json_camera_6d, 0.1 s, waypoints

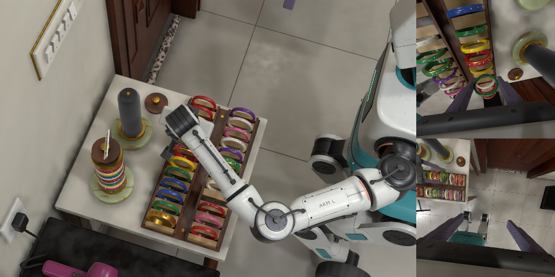R 216 -377 1484, -6 46 89, 33 -83 45, 128. L -44 -33 1634, 6 2 100, -93 -35 6, 70. Base. Camera 1531, 6 -46 -89
{"right": {"position": [0.216, -0.377, 1.484], "rotation": [-0.940, -0.324, 0.102, 0.334, -0.829, 0.448], "gripper": 0.128}, "left": {"position": [-0.044, -0.033, 1.634], "rotation": [-0.353, 0.936, 0.003, -0.934, -0.352, 0.063], "gripper": 0.070}, "base": [0.000, 0.000, 0.000]}

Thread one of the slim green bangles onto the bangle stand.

{"right": {"position": [0.216, -0.378, 1.485], "rotation": [-0.940, -0.324, 0.102, 0.334, -0.829, 0.448], "gripper": 0.128}, "left": {"position": [-0.060, -0.061, 1.580], "rotation": [-0.570, 0.765, -0.298, -0.808, -0.588, 0.037], "gripper": 0.061}, "base": [0.000, 0.000, 0.000]}
